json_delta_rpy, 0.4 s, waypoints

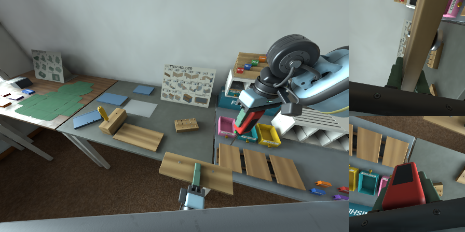R 406 -260 1103, 2 0 -100, -20 98 -1, 42. L 314 -96 962, 95 -30 3, 3 -1 -100, 16. Base. Head -3 45. Camera 152 -4 1394, 71 -4 -70, -5 -100 0

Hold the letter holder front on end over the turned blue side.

{"right": {"position": {"x": 1.0, "y": 0.3, "z": 12.6}, "rotation": {"roll": 0.0, "pitch": 0.6, "yaw": 0.1}, "grip": 0.29}, "left": {"position": {"x": -2.8, "y": 0.1, "z": 13.9}, "rotation": {"roll": 0.1, "pitch": 1.0, "yaw": -0.1}, "grip": 0.00}, "base": {"forward": 0.0, "left": 0.1, "turn_left": 0.0}}
